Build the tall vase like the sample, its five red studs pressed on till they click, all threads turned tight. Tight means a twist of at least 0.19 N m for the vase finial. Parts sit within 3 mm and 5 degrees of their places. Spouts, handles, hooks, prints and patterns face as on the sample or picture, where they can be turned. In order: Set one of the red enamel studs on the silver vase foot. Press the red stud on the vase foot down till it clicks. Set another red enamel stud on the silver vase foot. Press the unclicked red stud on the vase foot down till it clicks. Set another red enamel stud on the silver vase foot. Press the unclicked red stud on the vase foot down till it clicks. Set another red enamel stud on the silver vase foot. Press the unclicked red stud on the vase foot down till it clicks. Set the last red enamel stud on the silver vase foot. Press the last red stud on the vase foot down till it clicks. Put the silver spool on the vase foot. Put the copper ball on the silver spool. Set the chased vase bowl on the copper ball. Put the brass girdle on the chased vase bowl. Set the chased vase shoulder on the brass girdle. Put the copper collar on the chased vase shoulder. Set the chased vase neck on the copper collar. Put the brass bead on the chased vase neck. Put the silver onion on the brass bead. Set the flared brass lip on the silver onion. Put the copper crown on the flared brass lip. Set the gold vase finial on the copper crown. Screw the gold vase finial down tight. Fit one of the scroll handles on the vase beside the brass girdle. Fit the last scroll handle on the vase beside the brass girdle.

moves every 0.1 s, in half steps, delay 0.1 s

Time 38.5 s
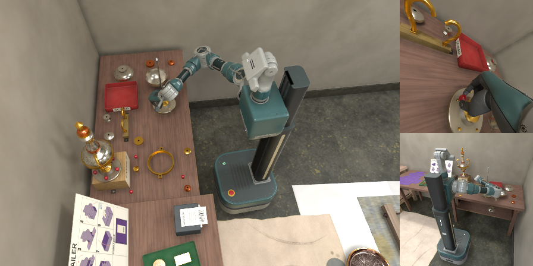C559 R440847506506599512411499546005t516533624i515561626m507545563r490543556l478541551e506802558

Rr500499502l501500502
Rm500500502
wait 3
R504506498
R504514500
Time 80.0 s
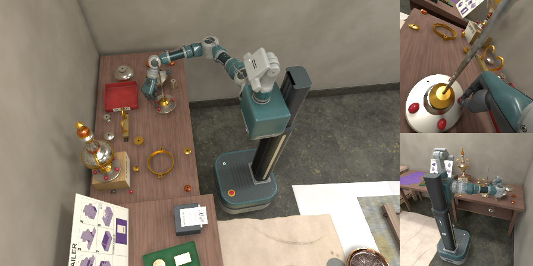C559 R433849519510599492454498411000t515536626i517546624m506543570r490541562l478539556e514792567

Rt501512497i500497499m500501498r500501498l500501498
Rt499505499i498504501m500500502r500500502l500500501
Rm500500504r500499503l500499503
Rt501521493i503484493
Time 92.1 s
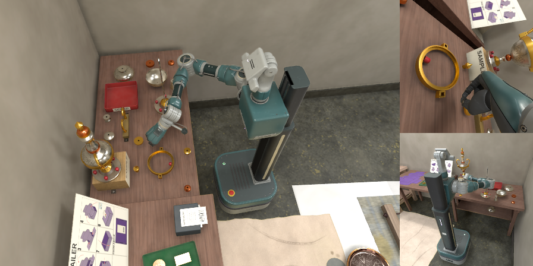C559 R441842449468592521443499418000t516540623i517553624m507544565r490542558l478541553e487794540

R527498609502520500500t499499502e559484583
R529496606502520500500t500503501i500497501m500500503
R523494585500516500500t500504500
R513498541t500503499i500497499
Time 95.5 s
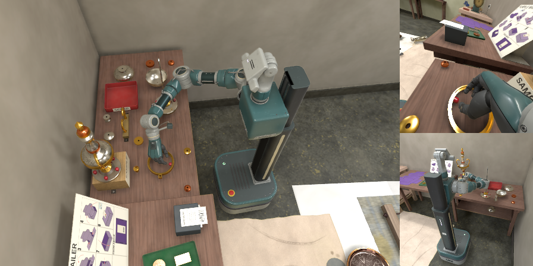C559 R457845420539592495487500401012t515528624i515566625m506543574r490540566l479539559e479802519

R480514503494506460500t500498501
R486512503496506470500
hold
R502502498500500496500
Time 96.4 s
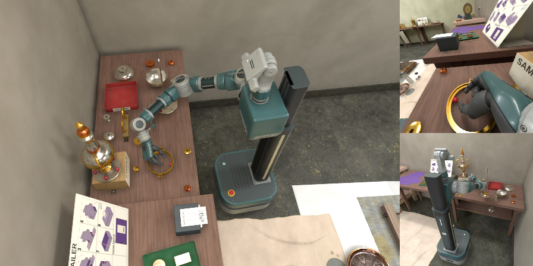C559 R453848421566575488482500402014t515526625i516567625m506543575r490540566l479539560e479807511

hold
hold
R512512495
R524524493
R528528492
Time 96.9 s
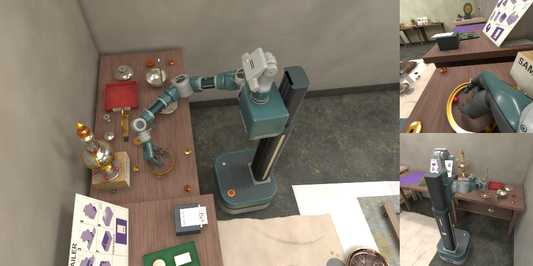C559 R455851420566575488482500402014t515526625i516567625m506543575r490540566l479539560e480809511

R524522495
R518518495
R514514497
R514510497
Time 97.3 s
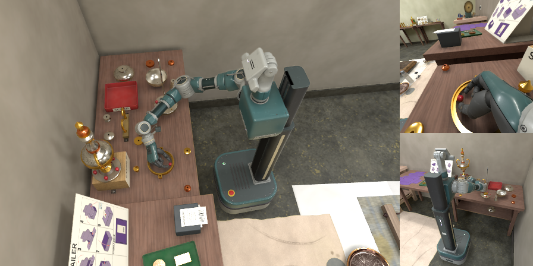C559 R459855419566575488482500402014t515526625i516567625m506543575r490540566l479539560e481811512

R514506497
R512502495
R510500497
R508500498
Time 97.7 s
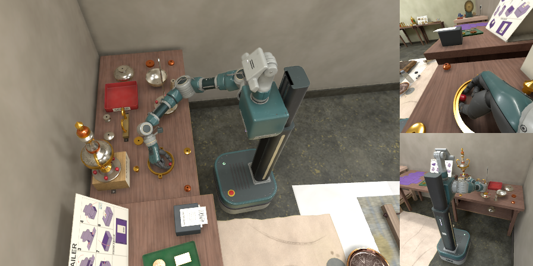C559 R461856419565575488482500402014t514526625i516567625m506543575r490540566l479539560e482812513

hold
hold
Rt501506500i500496500
hold
Rt500506500
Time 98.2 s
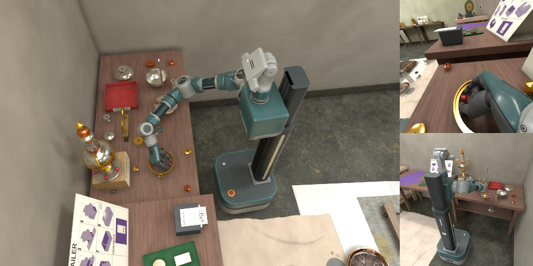C559 R461856419566575488482500402009t515530625i516565625m506543575r490540566l479539560e482812513

Rt500505500i500496500
Rt500505500i500496500
Rt500501500i499500500
Rt500505498i500496499m500500499r500500499l500500499
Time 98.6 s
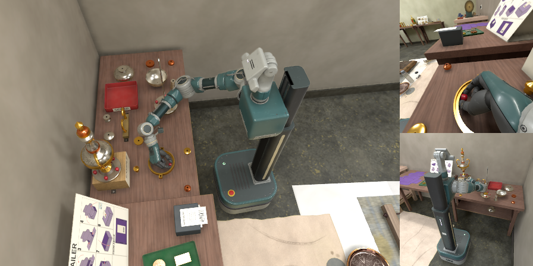C559 R461856419566575488482500402005t515533625i515563626m506543575r490540566l479539560e482812513

Rt500509497i501492497m500500497r500500497l501500497
hold
Rt500509497i501491497m500500497r500500497
Rm500500497r500500497l501500497
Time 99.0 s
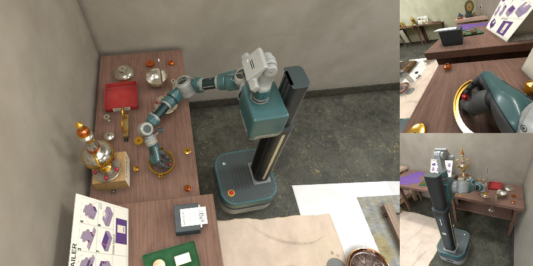C559 R461856419566575488482500402004t515534624i515562625m506544572r490540563l479539557e482812513

Rm500500497r500500497
Rt501509498i501492498m500500497r500500497
R502502500m500500497r500500497l500500498
R502508500
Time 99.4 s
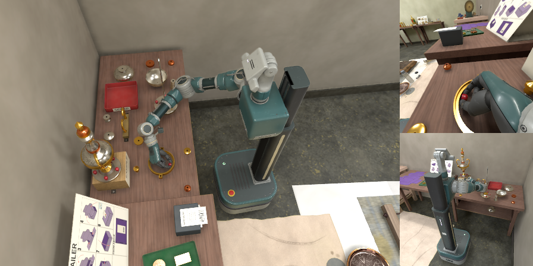C559 R461856419566575488482500402004t515534624i515562625m506544569r490540560l480539555e482812513

R502510498m500500497r500501497l500500498
hold
Rm500500497l500501498
R504508500
Rt498508497m500501498r499501499
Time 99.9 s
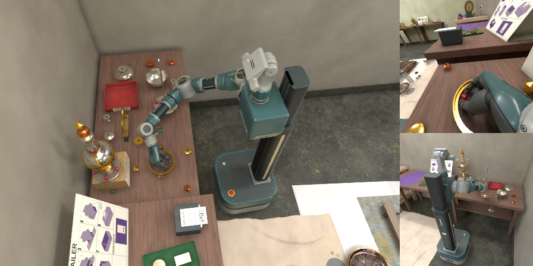C559 R461856419566574488482500402004t517534625i515562625m507544564r491541557l479540552e482813513

hold
Rm500501499r499501499l500501499
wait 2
R500496500i501492498r500502500l500501500
R496482502
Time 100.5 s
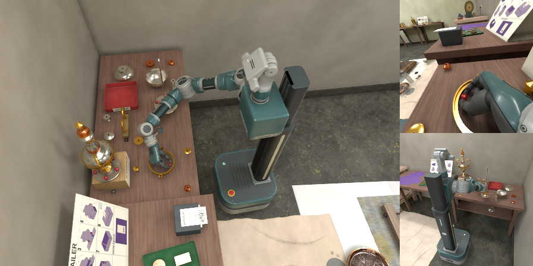C559 R461856419566574488482500402005t516534624i515562625m507545563r490542556l478541551e482813513

R490462503e490476503
R488446501500500502500e488468505
R494438494503500516500e487462511
R501436490506498530500e487454517
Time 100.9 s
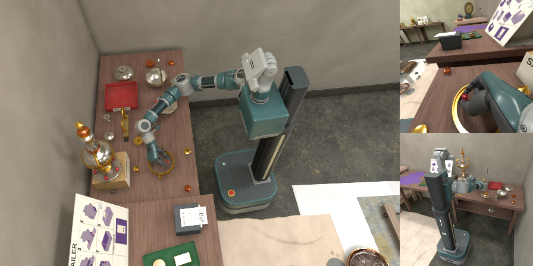C559 R459848419564576488482500402004t514534624i515562625m507545563r490543556l478542551e480808514

R507438488507496542500e487446519
R507444490509496548500
R505454510509500550500
R500462538509504550500
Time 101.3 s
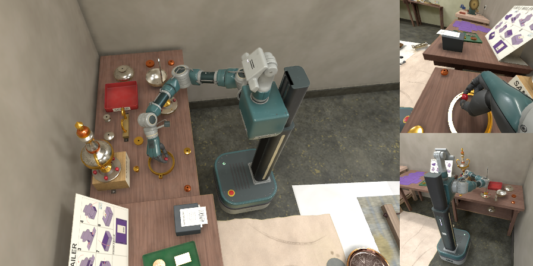C559 R458836418538592494484500401004t514534624i515562625m507545563r490543556l478542551e478797518

R494474572509508548500
R492484595509512546500
R490494605508514540500e548472597
R488500607510516533500
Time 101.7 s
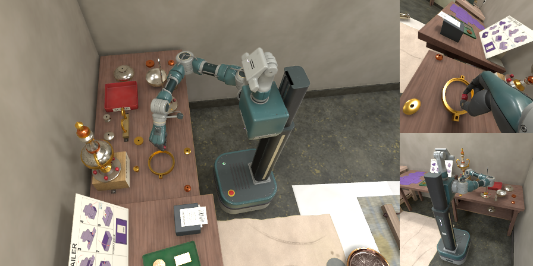C559 R455832438500600499476499403004t514534624i515562625m507545563r490543556l478542551e485787539

R486510607512516531500
R488516605512516533500t502508498i502491497
R490526599514518537500
R491536589519518541500
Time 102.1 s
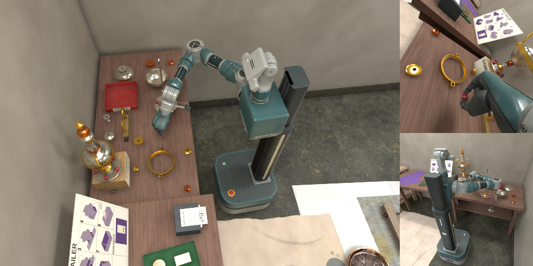C559 R451834458479598507465500406005t514534624i516562625m507545563r490543556l478542551e495786553

R494546568521516545500
R497554550523514547500
R500562530525512545500
R501562514523510543500
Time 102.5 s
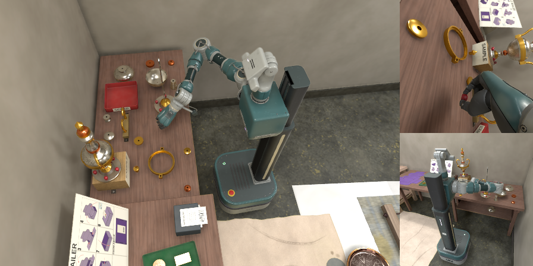C559 R449846473449581527454500411005t515534624i516562625m507545563r490543556l478542551e505793561

R502550502518508535500e491546479
R502534500514506525500e491534481
R500518500509504515500e493518486
Re498506494
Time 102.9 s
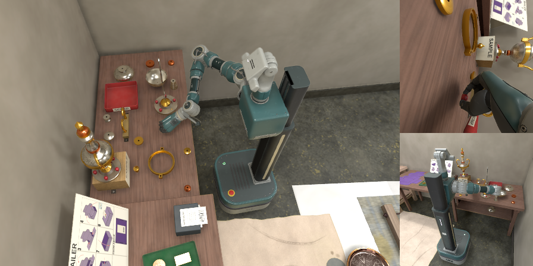C559 R448854474436567537449499414005t515534624i516561625m507545563r490543556l478542551e503800557

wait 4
R502498498
hold
hold
hold
R502504498t502509498i500492498
R502510498
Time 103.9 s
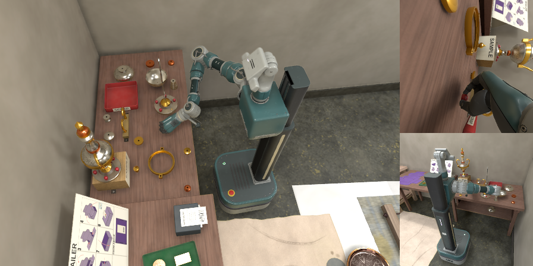C559 R448854474436567538449500414005t515534624i516561625m507545563r490543556l478542551e503800557

R502514498
R502514500t501506498i501494498
Rt500502499i500498499
Rt500499500i500500499
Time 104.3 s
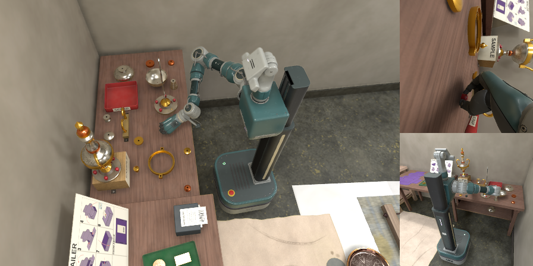C559 R448856474436567537449500414005t515534624i515562625m507545563r490543556l478542551e503802556

Rt500498500i500501500
Rt501497500i500501500
Rt501497500i500502500
R502500498t501492500i500506500m500500502r500499501l500499501
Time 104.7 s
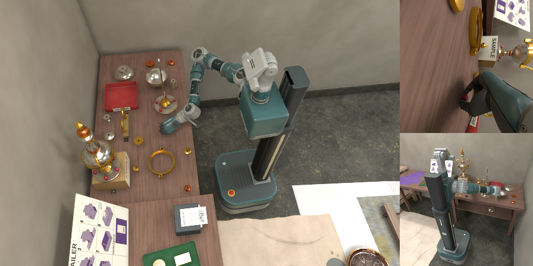C559 R448856474436567537449500414008t515532624i515564625m507545563r490543556l478542551e503802556

Rt501490500i500509500m500501504r500500503l500500503
Rt501489500i500509500m500500506r500499504l500499504
Rt501492500i500507500m500500506r500497505l501498506
R502496500i500504501m500499505r500498506
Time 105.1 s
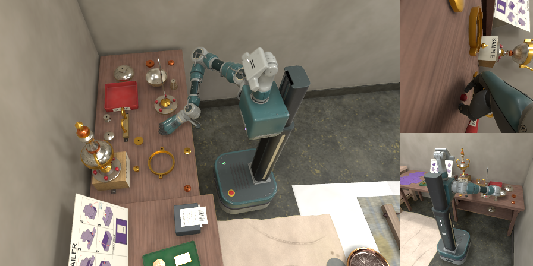C559 R448856474436567538449500414020t515524624i515571625m507546567r490543559l478541553e503802556

R502482500t501500501i500501501m500498506r500498506l501498504
R502466498498500498500t500507500i500496500m500499503r500500503
R500462498491504487500t500510499i501493499m500499498r500501498l500501498
R498466498487508477500t500502500i500497500m500500501r500500501l500500501
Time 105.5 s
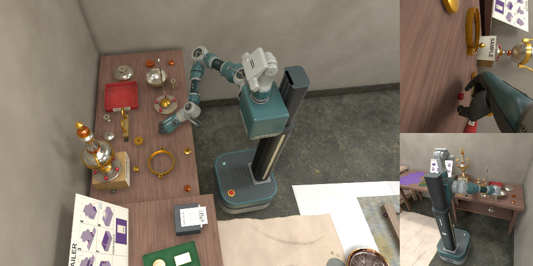C559 R448853474436567537449499414022t515521625i515574626m507544574r490540566l479539559e504800557

R498472498480510469500t500501500i500498500r500500501
R498476498476512465500t500504499i500495499m500500501r500500501l501500500
R498478500474514464500t500498500i500499500m499500501r500500501l500500501
R498480500474514464500
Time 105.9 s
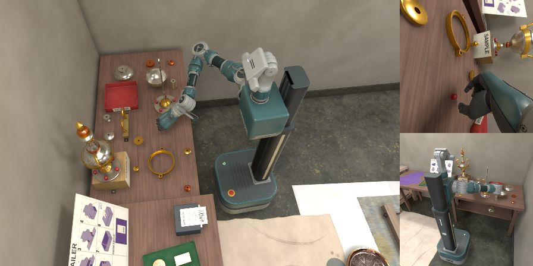C559 R448848474455584531443499418015t515527624i515569625m507543574r490540566l479539559e504794559

R500480500474512466500l500500501
R500480500474512468500
R498484500478510473500
R498488500483508481500
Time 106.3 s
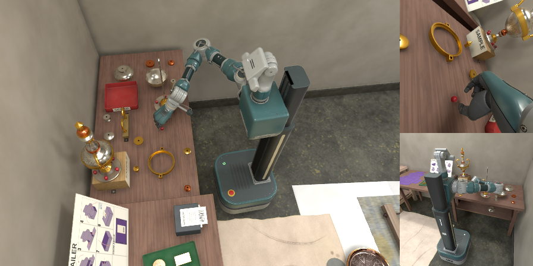C559 R449844474480597516436500423017t515524624i516569625m506543574r490540566l478539560e505790561

hold
hold
R504500498500500500500
hold
hold
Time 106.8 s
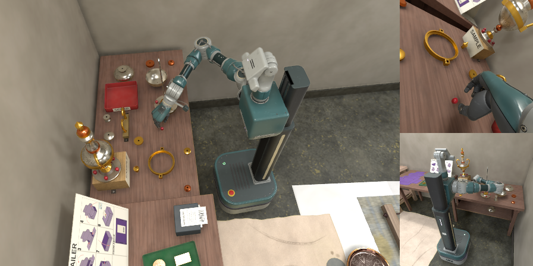C559 R449843474489599509433500426018t515524624i516570625m506543574r490540566l479539560e506789562

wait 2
R500522500t500502500i500498500
R498542500t500506499i500494499m500500498r500500498l500500499
R498548502t500501500i500499500m501500500r500500499l501500500
R498542502t500506499i500495499m500500499r500500499l500500499
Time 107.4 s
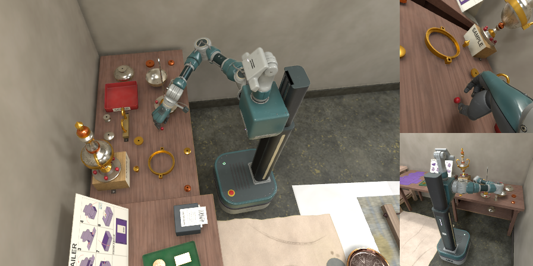C559 R448849474489599509433500426013t515527624i516566625m506543573r490540565l478539559e506792561

R498534502t500498501i500502501m500500501r500500501l500500501e500506498
R500528500e498502498
R500514500
Ri499501500
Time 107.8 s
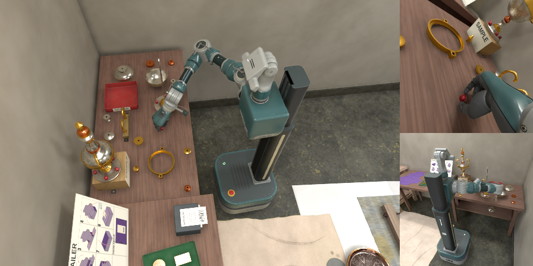C559 R447856474489599509433499426014t515526624i516567626m506543574r490540566l478539560e506793561

hold
Rt500503500i499497500
Rt500505500i500495500
Rt500506500i500494500
Rt500506500i501493500
Rt500505500i501493500
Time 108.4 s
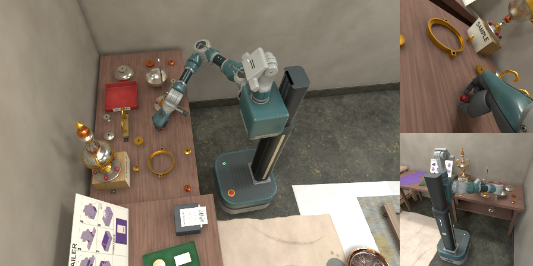C559 R447856474489599509433499426008t515531625i515564626m506543574r490540566l478539560e506793561

Rt500505500i501492500
Rt500503499i501494498l501500499
Rt501508497i502489496m500500498r500500498l501500498
Rt501513495i502486494m500500497r500500497l501500497
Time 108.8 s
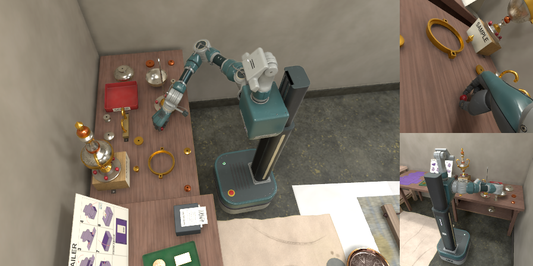C559 R447856474489599509433499426005t515532625i515561627m506543574r490540566l479539560e506793561

Rt501514495i502486495
Rt501514496m500500497r500500497l501500497
Rm500500497r500500497
Rm500500497l501500498
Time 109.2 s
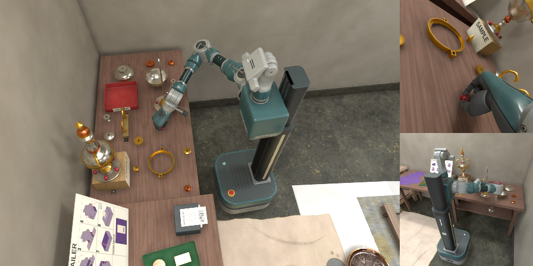C559 R447856474489599509433499426004t515533624i515560626m506543571r490540562l479539556e506793561

Rm500500497r500500497l500500498
hold
R504500500m500500497r500501497l500500498
R504482502
R504460506m500500497r500501498l500501498
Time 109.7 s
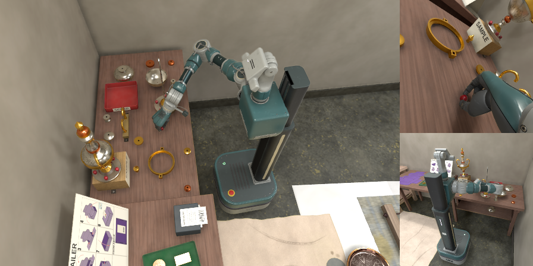C559 R447856474489599509433500426004t515533624i515560626m506544566r491540559l479539553e506792561

R509446523t501509497i501490497m500500497
R515446545t501506498i501494498m500501498r499501499
R522458569m500501500r499502500l500501500
R527472583t501507498m500500502l500501501
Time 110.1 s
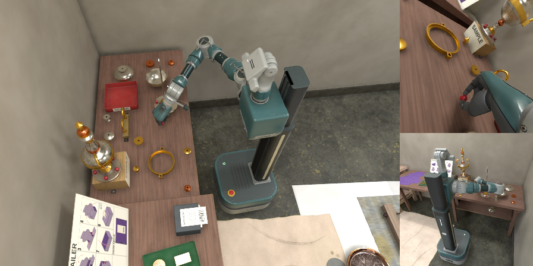C559 R449845481489599509433500426005t515532624i515560626m506544563r490541557l479540552e514786568

R527480588r500501501
R527484587
R523496575500500500500
R519510557
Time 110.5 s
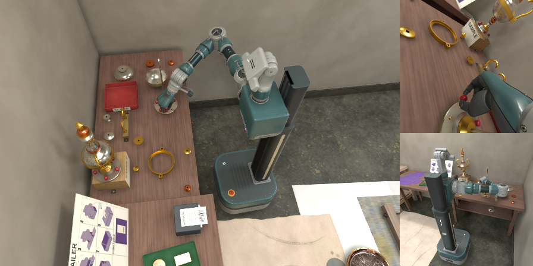C559 R455842500489599509433499426005t515533624i516561626m506544565r490543558l478541553e531780576

R512526533
R505534512
R500524500
hold
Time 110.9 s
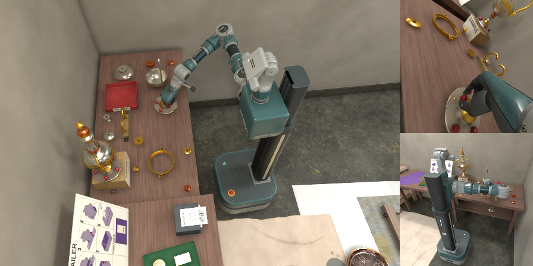C559 R457847507489599509433500426005t515533624i516561626m506544565r490543558l478541553e534780577

hold
R504498498
hold
hold
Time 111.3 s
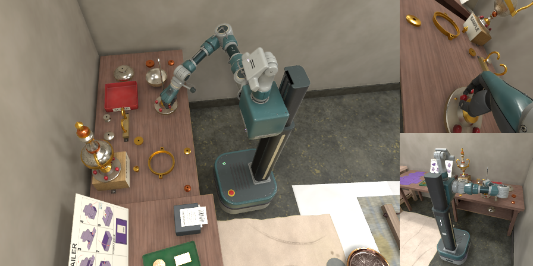C559 R457847506489599509433500426005t515533624i516561626m506544565r490543558l478541553e534780577

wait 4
R502498496
hold
hold
hold
R512482495
R519470491
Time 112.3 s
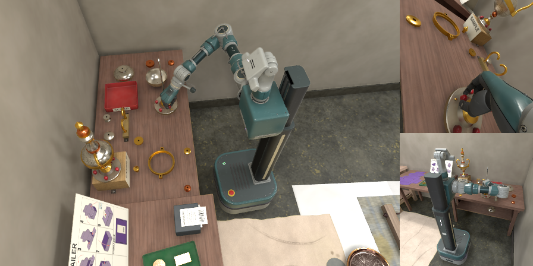C559 R457847506489599509433500426005t515533624i516561626m506544565r490543558l478541553e534779577

R518490493
R510520495
R504524498
hold
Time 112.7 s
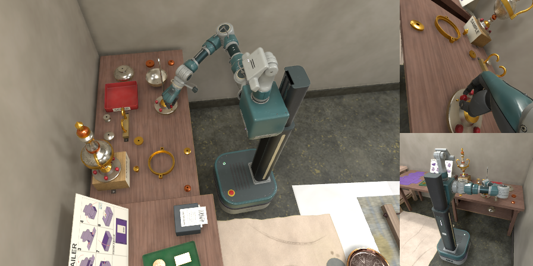C559 R460847505489599509433500426005t515533624i516561626m506544565r490543558l478541553e535779577

hold
hold
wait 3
R502508500
R502516500
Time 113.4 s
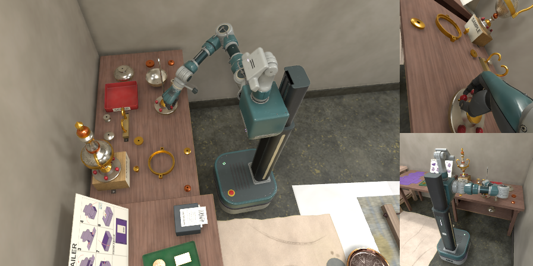C559 R459848505489599509433499426005t515533624i516561626m506544565r490543558l478541553e535779577

R502518500
R502514500t501505499i501495499
Rt500502500i500498500
Rt500499500i500501500
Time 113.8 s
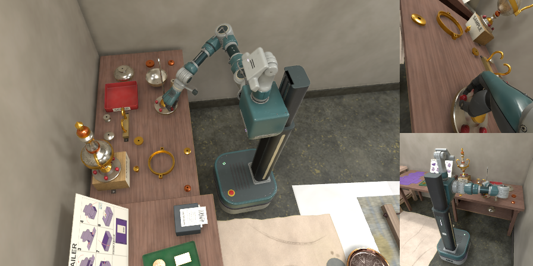C559 R460851506489599509433500426006t516532624i516561626m506544565r490543558l478541553e535780577

Ri500501500
Rt500498500i500502500
Rt500498500i500503500
Rt500496500i500504500
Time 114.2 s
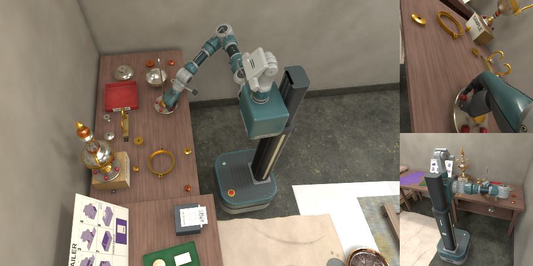C559 R459851505489599509433500426008t516530624i516563626m506544565r490543558l478541553e534780577

Rt500498500m500500501r500500501l500500501
Ri499502500m500500502r500498503l501498503
R502500498r500498504
R502496498m500500502r500500502l500500502
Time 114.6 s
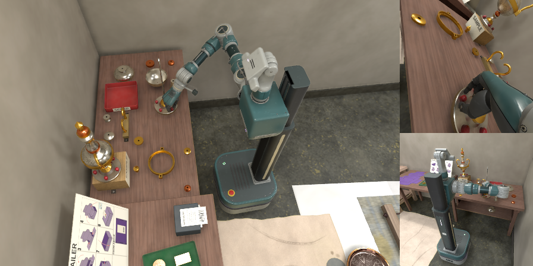C559 R459851505489599509433499426013t515528624i515567626m506544567r490541561l479539555e534780577

R500482500m500500502r500500502l500500502
R500470500m500500502r500500502
R502476500m500500502l500500502
Rm500500502r500500502l500500502
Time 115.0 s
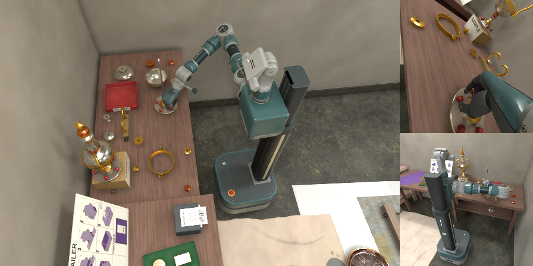C559 R459847506489599509433500426012t515528624i515567626m507544569r490541563l478540557e535779577

Rm500500502r500500502
R500500498t499503500i500495500m500500505r500499502l501499502
Rt500505500i501493500r500499502
Rt500505500i501493500
